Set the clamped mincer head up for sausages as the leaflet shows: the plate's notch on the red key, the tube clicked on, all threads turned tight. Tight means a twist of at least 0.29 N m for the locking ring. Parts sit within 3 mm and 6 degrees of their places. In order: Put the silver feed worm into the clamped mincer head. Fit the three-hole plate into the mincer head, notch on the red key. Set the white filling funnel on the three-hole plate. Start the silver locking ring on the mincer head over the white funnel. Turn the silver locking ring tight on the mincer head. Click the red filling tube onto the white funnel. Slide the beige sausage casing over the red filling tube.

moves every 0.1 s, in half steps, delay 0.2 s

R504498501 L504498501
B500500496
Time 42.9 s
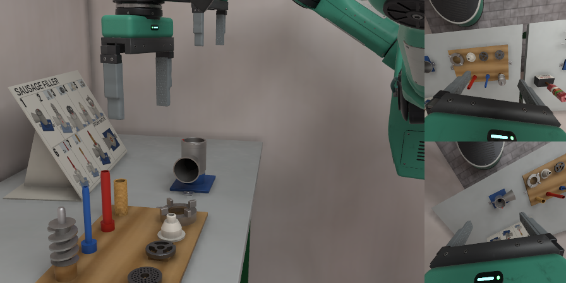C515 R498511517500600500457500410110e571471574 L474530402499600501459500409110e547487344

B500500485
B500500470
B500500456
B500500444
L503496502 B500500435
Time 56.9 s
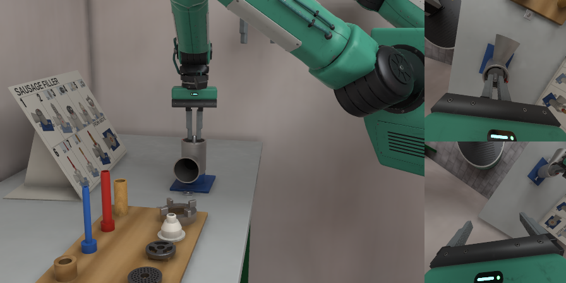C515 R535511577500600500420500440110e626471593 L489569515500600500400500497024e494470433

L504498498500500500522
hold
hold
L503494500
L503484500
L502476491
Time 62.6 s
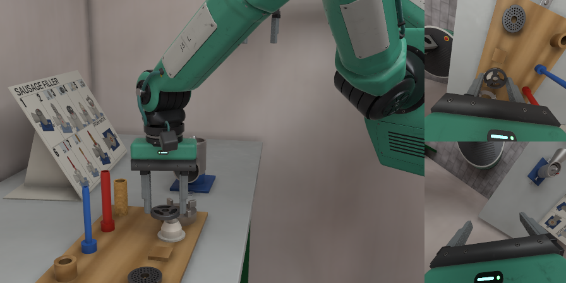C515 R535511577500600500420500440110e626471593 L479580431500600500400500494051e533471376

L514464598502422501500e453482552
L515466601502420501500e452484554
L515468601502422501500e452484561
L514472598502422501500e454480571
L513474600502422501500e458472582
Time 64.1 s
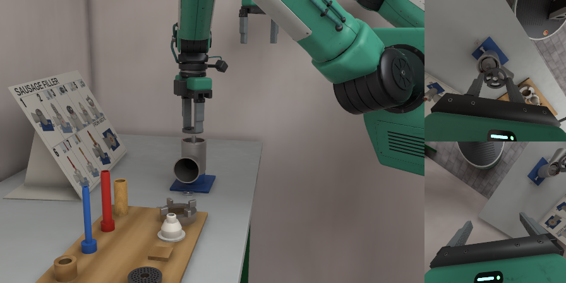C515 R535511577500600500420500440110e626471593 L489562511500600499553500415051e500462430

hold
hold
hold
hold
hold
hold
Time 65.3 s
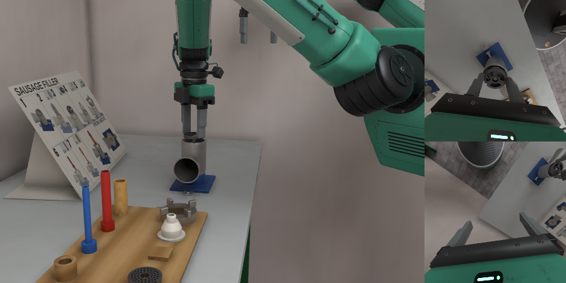C515 R535511577500600500420500440110e626471593 L489567515500600500563500422051e497465434

L504506498
hold
hold
hold
L503498500500500500510
L503498500500500500508
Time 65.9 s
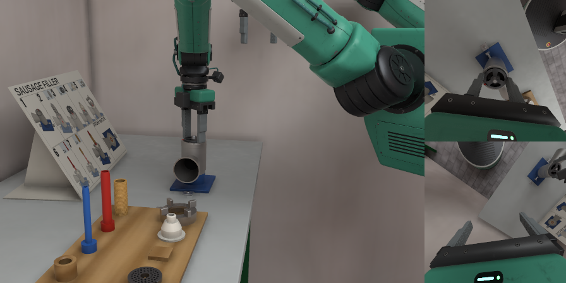C515 R535511577500600500420500440110e626471593 L489570515500600500563501422051e496466435

hold
hold
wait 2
L503490500
L502480497
L501474483
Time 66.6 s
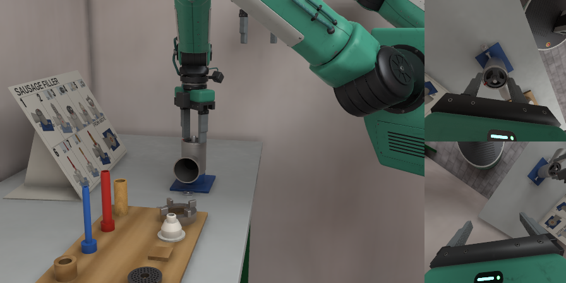C515 R535511577500600500420500440110e626471593 L489570515500600500563500422059e496466435

L499474466
L497480439500498500500
L495490417500496500500
L493498403500494500500
L492504397497494500500
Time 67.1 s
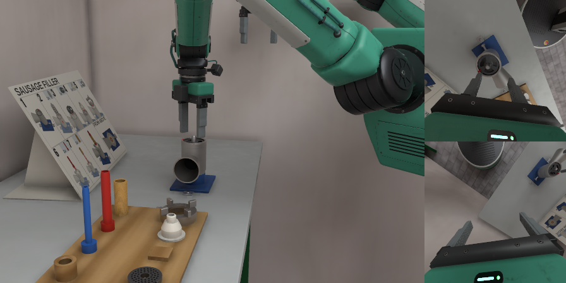C515 R535511577500600500420500440110e626471593 L488564505500600501564501423059e498467425

L493510393497494500500e534528405
L493512393e545514414
L494514395500494500500e556498427
L492516394499494502500
L492520391497494500500
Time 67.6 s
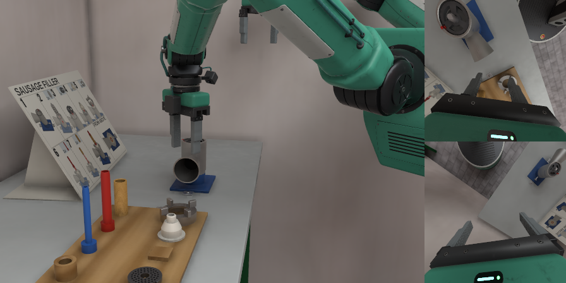C515 R535511577500600500420500440110e626471593 L485567477500600501567501426059e507474397

L493522393497494500500
L491526396497494500500
L491528401499494502500
L493530415499494502500
L497528433499494502500
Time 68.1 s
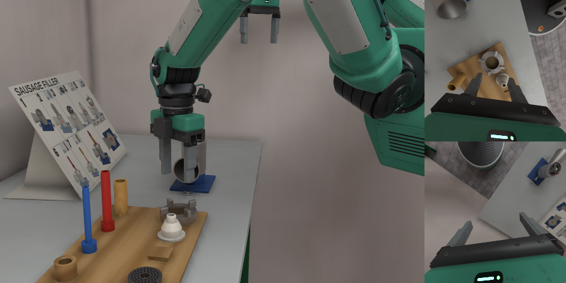C515 R535511577500600500420500440110e626471593 L482575446500600501572501430059e527469382

L499524459
L501518480
L501510493498500499500
hold
L503496500
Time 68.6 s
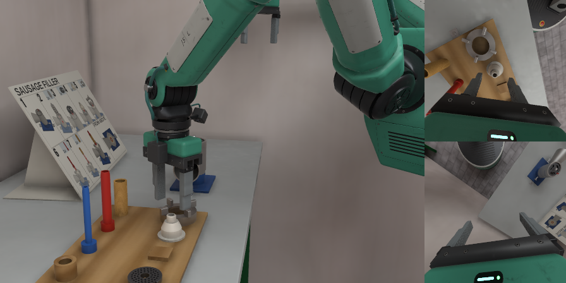C515 R535511577500600500420500440110e626471593 L481581436500600500574500432059e530469380

hold
hold
L503498500
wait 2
L501504498500500500476
L501514498
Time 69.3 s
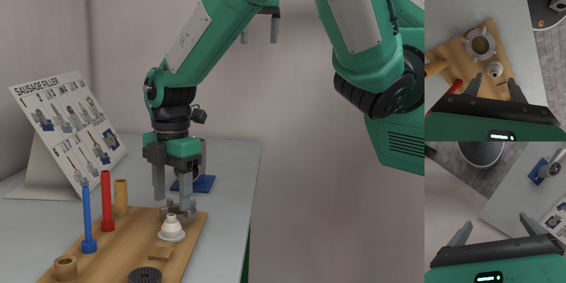C515 R535511577500600500420500440110e626471593 L481581436500600500574500432059e529469381

L500524500
L500532500
L501526498
L503516500
L506506499
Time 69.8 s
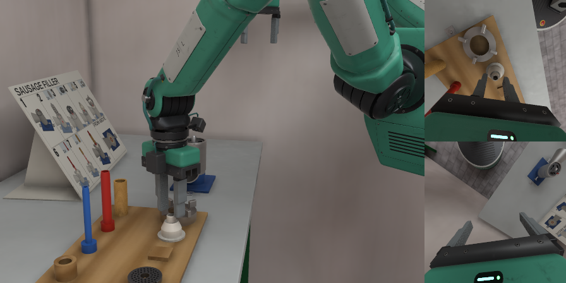C515 R535511577500600500420500440110e626471593 L481587436500600500574500432035e525471381

hold
L503498500
hold
hold
hold
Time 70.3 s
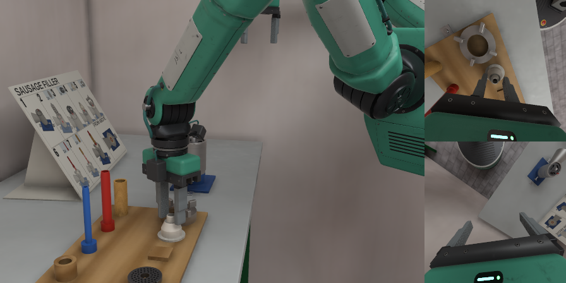C515 R535511577500600500420500440110e626471593 L481589436500600500574500432035e524472382

L503496500502500501478
hold
hold
hold
L501494498
L501486498
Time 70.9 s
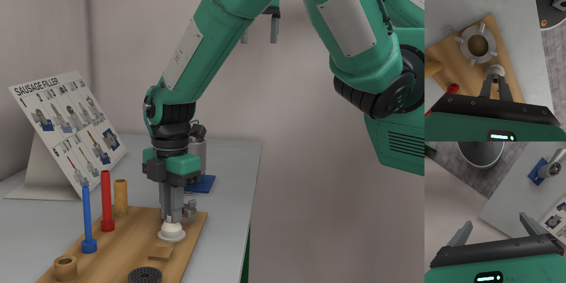C515 R535511577500600500420500440110e626471593 L481589436500600500574501432017e524472382

L503470502
L505452509
L506436525500504500500
L507430546500508500500
L508432565500512500500
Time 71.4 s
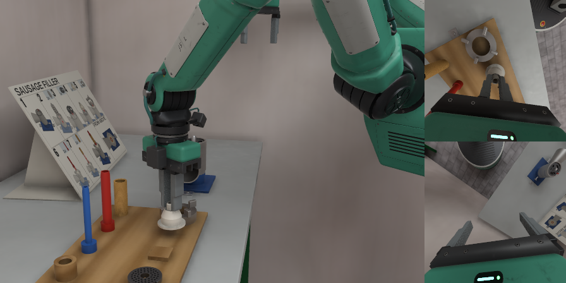C515 R535511577500600500420500440110e626471593 L481581438500600500574500432017e528469381

L509440579500514500500
L511448586500516500500
L513454590500516500500
L512460591500516500500
L512464594501516498500e438518543
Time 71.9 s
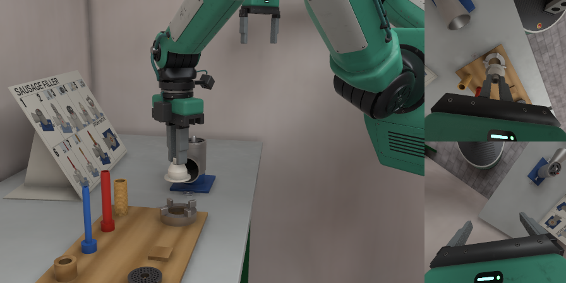C515 R535511577500600500420500440110e626471593 L483565457500600500564500423017e525469384

L513468597503516500500e438514553
L511472598502516501500e439508564
L513476597502516501500e445496576
L511478598503516500500e455484586
L511482598503516500500
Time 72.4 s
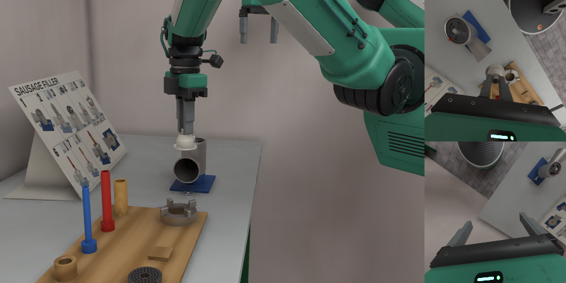C515 R535511577500600500420500440110e626471593 L486557484500600499552499414017e509471397

L513488597502516501500
L512496588502514501500
L510504574503512500500
L507510552503510500500
L505512529502506501500
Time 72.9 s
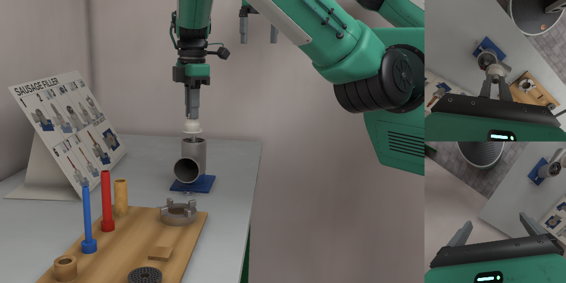C515 R535511577500600500420500440110e626471593 L488554509500600499539500408017e501465421

L503508512
L503502502500502500500
hold
hold
hold
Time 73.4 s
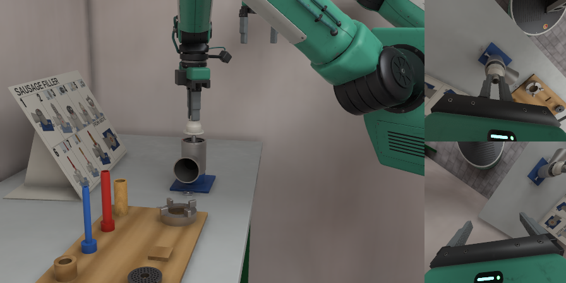C515 R535511577500600500420500440110e626471593 L489556515500600500535500406017e499464430

hold
L503506500
L503514500
L503520500
L503520500
L503518500
L504512498
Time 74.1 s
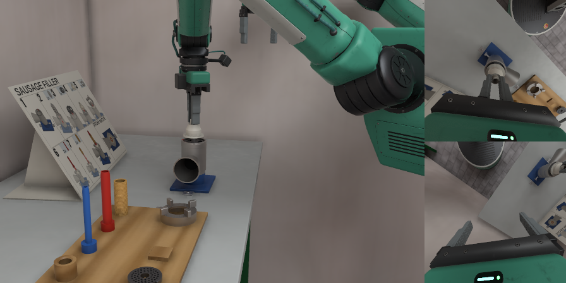C515 R535511577500600500420500440110e626471593 L489559515500600500535500406017e498465431

hold
L503502500
hold
hold
L503498500
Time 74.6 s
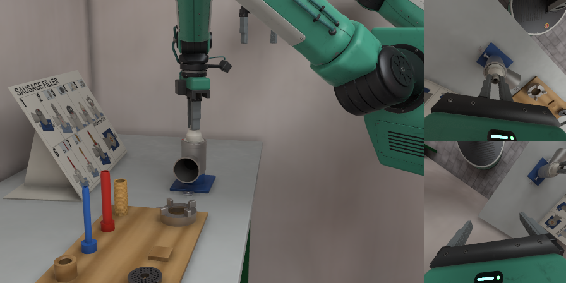C515 R535511577500600500420500440110e626471593 L489562515500600500535500406017e497465432

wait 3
L503498500500500500540
L503498500500500500540
L503498500500500500540
L503498500500500500540
L503498500500500500531
hold
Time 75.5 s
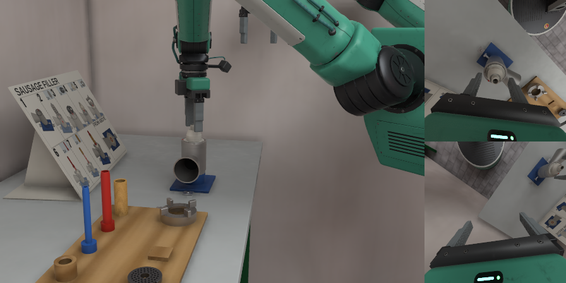C515 R535511577500600500420500440110e626471593 L489563515500600500535500406071e497465432

L503494500
L503486500
L501474496502500501500
L501462486502502501500
L500460467500506500500
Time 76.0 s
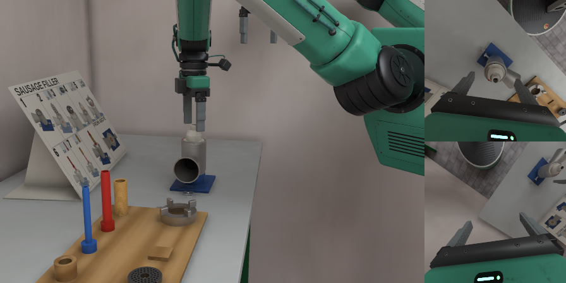C515 R535511577500600500420500440110e626471593 L489561515500600500535500406092e497465432

L498472445499510502500
L495494422499512502500
L492514407500516500500
L493530403500518500500
L494540401498518499500
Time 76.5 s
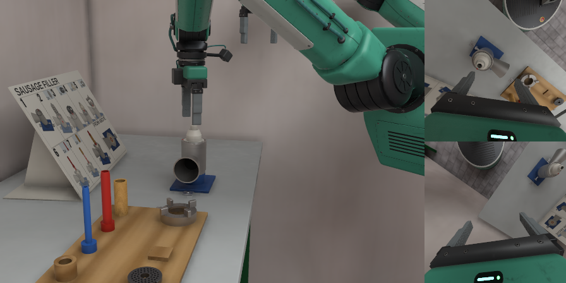C515 R535511577500600500420500440110e626471593 L488555501499600500527501404092e500468416

L495546404497518500500e523554416
L495552407499520502500e538522433
L496554408499520502500
L495558409497518500500
L495558417497516500500
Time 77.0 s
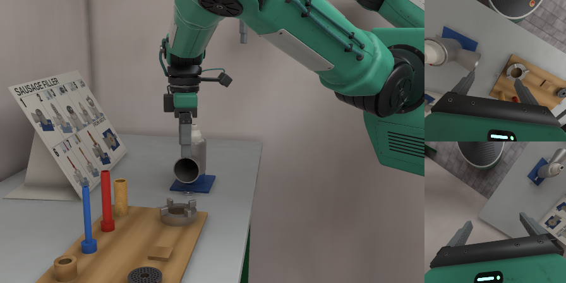C515 R535511577500600500420500440110e626471593 L485568475500600501510501400092e506483391

L495552432499516502500
L496542451500514500500
L500530472500508500500
L501518486499504502500
hold
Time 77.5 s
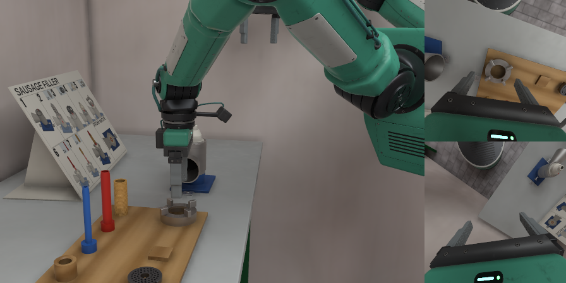C515 R535511577500600500420500440110e626471593 L483582457500600501495501400092e515479384

L503500500
hold
hold
hold
L501502498
L501512498
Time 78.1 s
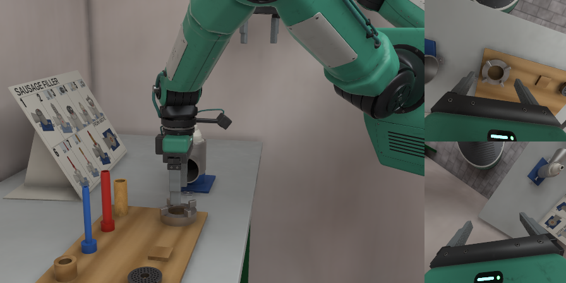C515 R535511577500600500420500440110e626471593 L483584456499600500494500400092e515480384

L501526498
L501536498
L501538498
L503534500
L503526500500500500500
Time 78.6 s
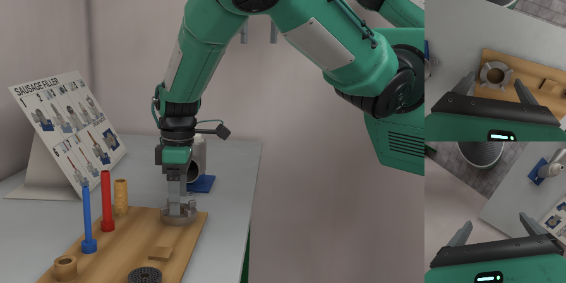C515 R535511577500600500420500440110e626471593 L483591456500600500494500400092e512482385

L503516500
hold
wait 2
L503498500
hold
L504500498
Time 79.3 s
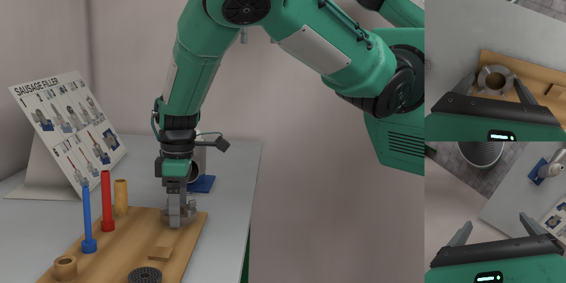C515 R535511577500600500420500440110e626471593 L483596456500600500494500400092e509486386

hold
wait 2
L501496498500500500460
L501496498500500500460
L503498500500500500460
L503498500500500500490
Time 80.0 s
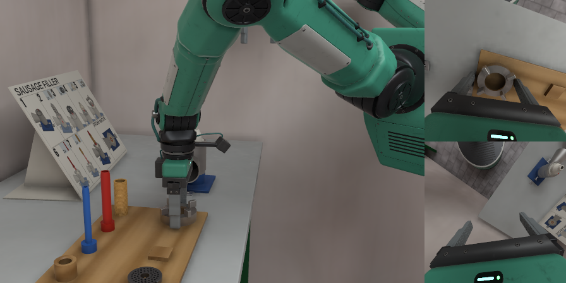C515 R535511577500600500420500440110e626471593 L483596456500600500494500400086e509486386

L503494500500500500490
L503484500500500500490
L503468505
L504448511500496500500
L505432527500490500500
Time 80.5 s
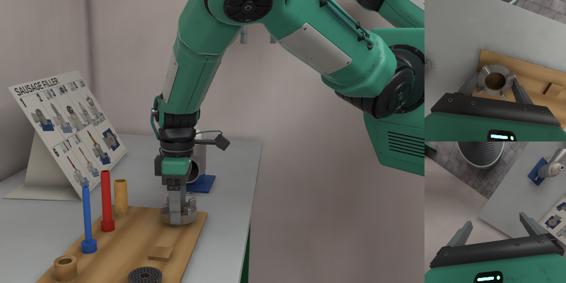C515 R535511577500600500420500440110e626471593 L483594456500600500494500400075e510485385

L507424546500484500500
L508422560500478500500
L509424569500474500500
L510428577500472500500e459528526
L511432580502470501500e453526540
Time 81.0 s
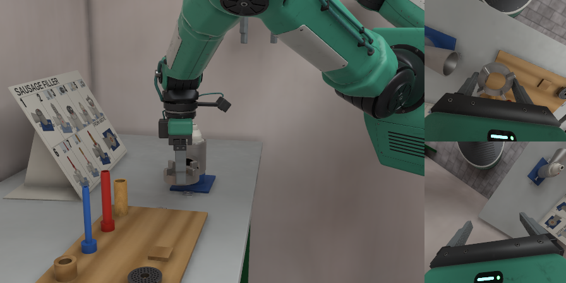C515 R535511577500600500420500440110e626471593 L484576467500600500509500400075e511483386

L511436583502468501500e453510552
L510438584502468501500e461480569
L510444587502470501500e475444583
L512448591502470501500
L514458592502470501500
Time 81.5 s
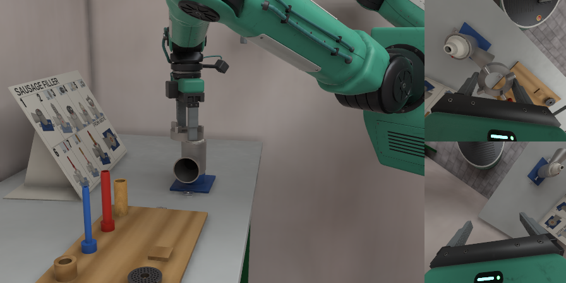C515 R535511577500600500420500440110e626471593 L486559489500600500537500407075e500485397

L512472588502470501500
L510494574502474501500
L508516555503478500500
L505524532503482500500
L503522512502488501500
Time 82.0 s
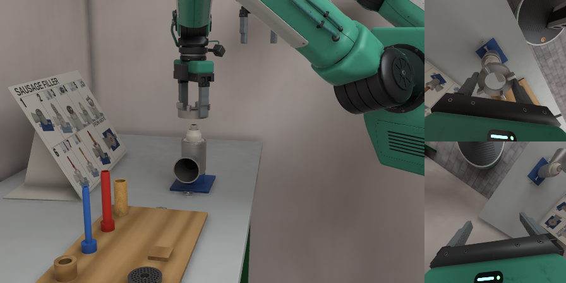C515 R535511577500600500420500440110e626471593 L489553512500600499560499420075e498467423

L503514502502494501500
hold
hold
hold
hold
hold
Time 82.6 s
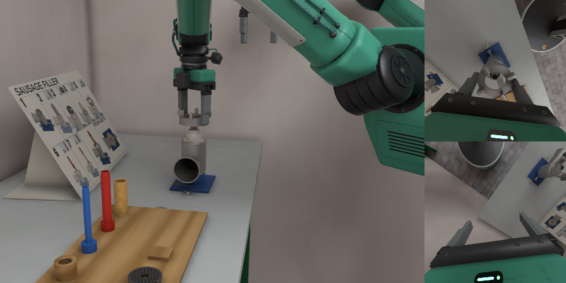C515 R535511577500600500420500440110e626471593 L489558515500600500566500425075e497466429

L503506500
L503516500
L501530498
L501540498
L503538500
L504530498
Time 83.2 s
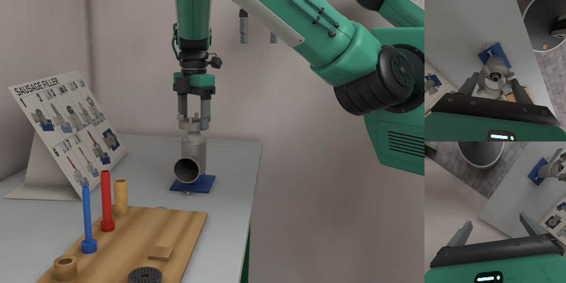C515 R535511577500600500420500440110e626471593 L489562515500600500566500425075e496467431

L506520499
L506512499500504500500
L501504498499522502500
L503502500500548500500
L503502500500576500500
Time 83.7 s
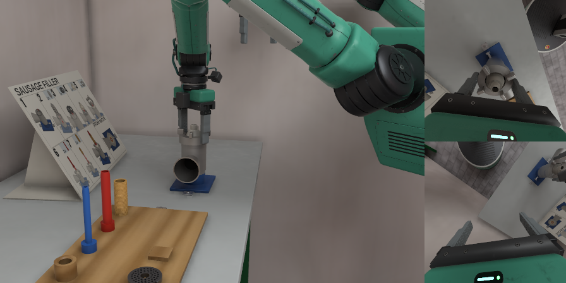C515 R535511577500600500420500440110e626471593 L489570515500600500565500424075e494469434

L503502500500598500500
L503502500500608500500
L503502500500610500500
L503500500500610500500
L504500498498610499500
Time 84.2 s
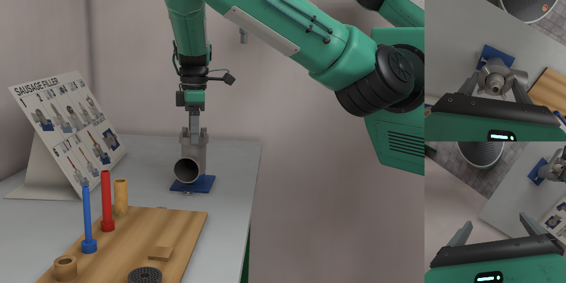C515 R535511577500600500420500440110e626471593 L489570515500600500499500400075e491475430

L504500498498610499500
L502500497498610499500
L502500497498610499500
L502500497498608499500
L501500498498608499500
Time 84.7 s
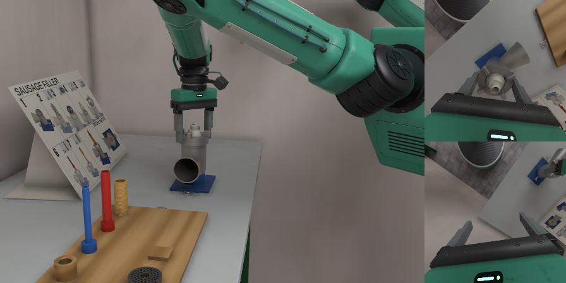C515 R535511577500600500420500440110e626471593 L489570515499600500414500450075e488482428

L501500498498610499500e490526497
L501500498498608499500
L501500498498608499500
L501500498498608499500
L501498498498608499500
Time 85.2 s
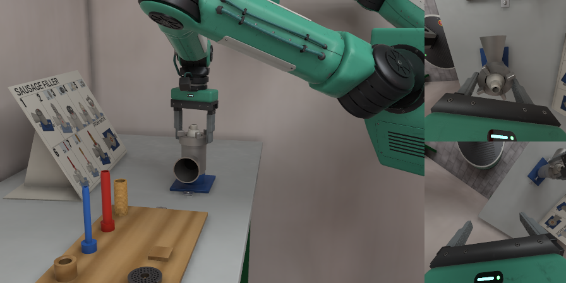C515 R535511577500600500420500440110e626471593 L489570515499600500412499547075e486488426

L501498498498608499500
L501498498498610499500e493516502
L501498498498610499500
L501498498498608499500
L501498498497608500500
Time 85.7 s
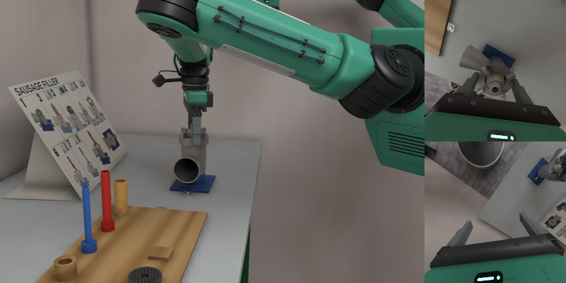C515 R535511577500600500420500440110e626471593 L489570515499600501495499600075e485492424

L500498500497600500500e495510506
L500498500497564500500
hold
hold
hold
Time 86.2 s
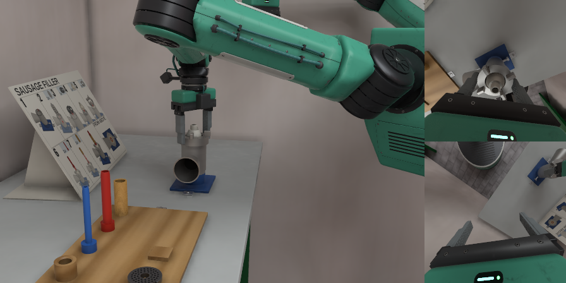C515 R535511577500600500420500440110e626471593 L489570515501600501574499567075e484495424

L503498500500500500500
hold
hold
hold
L503496500
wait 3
L503498500500500500519
hold
hold
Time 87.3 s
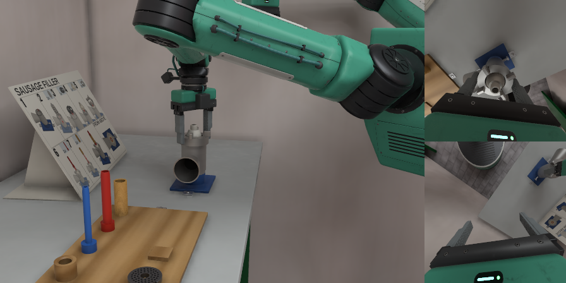C515 R535511577500600500420500440110e626471593 L489570515501600500575499566075e484495424

hold
L503498500499490502500
L501498498499452502500
L501498498499414502500
L503498500499398502500
